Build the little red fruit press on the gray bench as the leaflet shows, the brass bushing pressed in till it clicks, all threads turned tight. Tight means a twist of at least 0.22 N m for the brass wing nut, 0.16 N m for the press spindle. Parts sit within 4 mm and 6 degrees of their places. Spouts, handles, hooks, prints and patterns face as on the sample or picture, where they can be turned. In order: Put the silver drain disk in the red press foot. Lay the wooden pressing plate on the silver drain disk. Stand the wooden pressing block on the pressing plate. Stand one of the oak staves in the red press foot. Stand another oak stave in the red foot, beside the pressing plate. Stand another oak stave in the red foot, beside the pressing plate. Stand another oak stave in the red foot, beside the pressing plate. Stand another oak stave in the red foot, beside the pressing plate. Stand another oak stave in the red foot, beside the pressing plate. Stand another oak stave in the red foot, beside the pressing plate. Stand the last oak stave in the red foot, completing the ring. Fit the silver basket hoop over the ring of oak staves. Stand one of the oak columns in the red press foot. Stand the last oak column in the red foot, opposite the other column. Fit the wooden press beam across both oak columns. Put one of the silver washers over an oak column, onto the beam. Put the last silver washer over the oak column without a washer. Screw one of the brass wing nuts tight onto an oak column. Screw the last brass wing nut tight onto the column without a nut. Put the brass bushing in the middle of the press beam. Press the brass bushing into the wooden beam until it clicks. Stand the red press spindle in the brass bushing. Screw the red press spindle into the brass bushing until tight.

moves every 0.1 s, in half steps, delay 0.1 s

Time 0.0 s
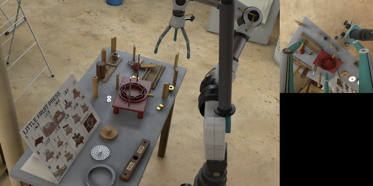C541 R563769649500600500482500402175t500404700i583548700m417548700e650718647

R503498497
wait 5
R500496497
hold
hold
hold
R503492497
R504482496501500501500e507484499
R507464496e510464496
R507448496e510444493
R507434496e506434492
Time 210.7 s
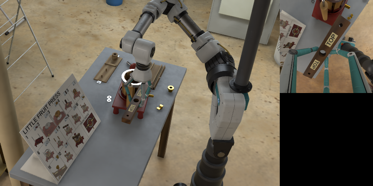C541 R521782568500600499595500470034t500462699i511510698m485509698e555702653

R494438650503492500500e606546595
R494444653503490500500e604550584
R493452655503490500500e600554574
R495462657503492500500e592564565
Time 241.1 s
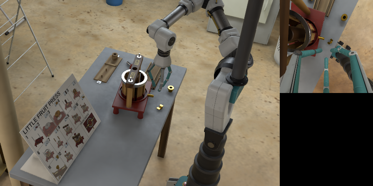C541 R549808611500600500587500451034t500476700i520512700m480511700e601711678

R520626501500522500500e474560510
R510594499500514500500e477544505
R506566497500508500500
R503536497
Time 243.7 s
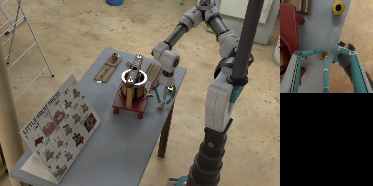C541 R558838618500600500581500441036t500476700i520512700m477514701e604728684

R507490490m500501500
R503476492m502498499
R496468484m502496499
R492468477m502496499
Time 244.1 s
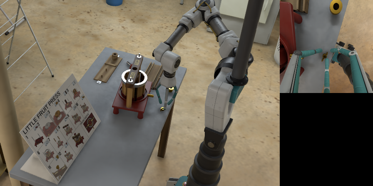C541 R559836617500600500581500441036t500476700i520512700m478515700e604727684

R488472473
R490478474t500502500i499499500m503498500
R494486481t500505498i495496498m506497498
R498494489t500502500i499499500m502499500
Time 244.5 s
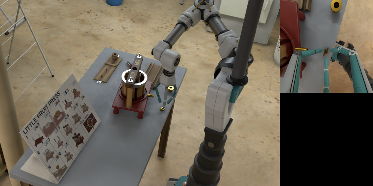C541 R557832614500600500581500441032t500477700i519511700m481511700e600725682

hold
hold
R500500497
hold
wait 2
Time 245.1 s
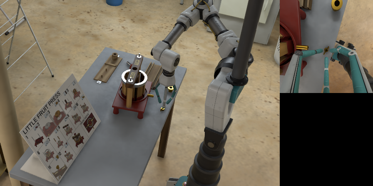C541 R557832613500600500581500441030t500479700i519510700m482511700e599725682

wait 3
R500518497500506500500e501506501
R501536499500512500500t500503500i497499500m503498500e494516503
R501550499500512500500t500505500i496498500m505497500e491526502
R499548499t500505500i496498500e491526502
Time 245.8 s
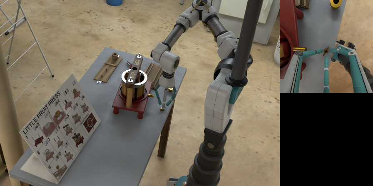C541 R557836613500600500578500437024t500481700i516510700m484509700e598727682

R503536497t500505500i496497500m505497500
R500520497t500505500i496497500m505497500
Rt500506500i496497500m505497500
Rt500501499i499500499m502499499
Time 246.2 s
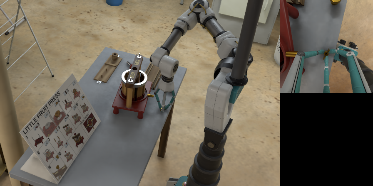C541 R557841613500600500577500436015t500486700i513507700m489507700e596729682

Rt500506498i493496497m507495497
Rt500510496i487493495m512492495
Rt500513495i484490494m516490493
Rm516490493
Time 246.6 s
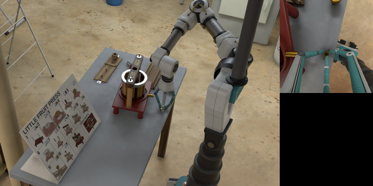C541 R557841613500600500577500436013t500487699i511507699m490507699e596729682

Ri486490494
Rm515490494
Rm514490494
hold
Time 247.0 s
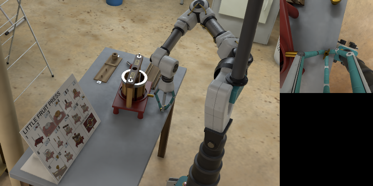C541 R557841613500600500577500436012t500487699i511507699m490507699e596729682

R501490499
R501478499501496501500
R500454497501486501500
R499430496500470500500
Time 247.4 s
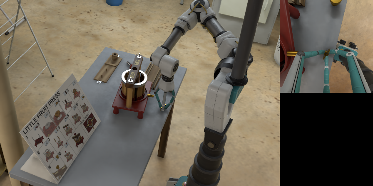C541 R557839613500600500579500438012t500487699i511507699m490506699e597728682

R492402494500448500500
R483376494500424500500t500512496i486489494e536438497
R471360489500404500500e529432493
R460354486500390500500
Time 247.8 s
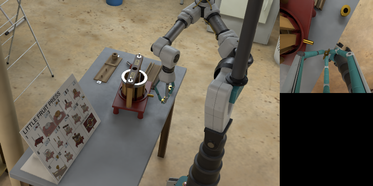C541 R554820613499600500596500471013t500487699i511507699m490506699e602718681

R448360482501384499500
R439368480501380499500
R427378477501380499500e470464476
R418386475500378500500e459474473
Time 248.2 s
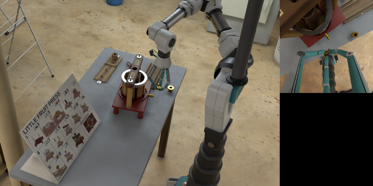C541 R544798610500600500593500537013t500487699i511507699m490506699e599710678

R405394471500378500500e443476465
R391402467500380500500e428484457
R384414465500388500500e420488451
R384430465500402500500
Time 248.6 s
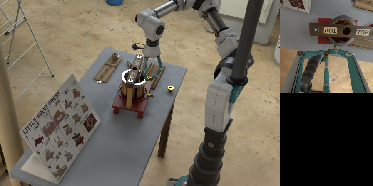C541 R527782606500600500549500587013t500487699i511507699m490506699e587707670

R398448469501422501500
R419468474501444501500
R446488482501464501500
R471504489i486488494
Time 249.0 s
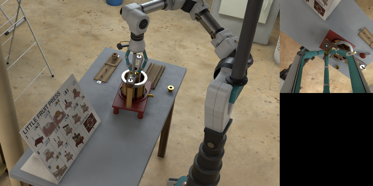C541 R512775602501600500513500599012t500487699i511507699m490506699e576706663

R487512495
R497512497500498503500
hold
hold
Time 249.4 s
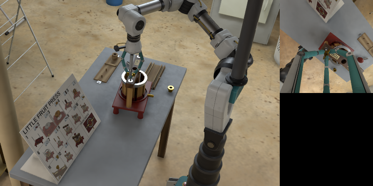C541 R510777602500600500510500600013t500487699i512506699m490506699e575708663

hold
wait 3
R502498496500498500500
R500500494500496500500
R500504494500494500500
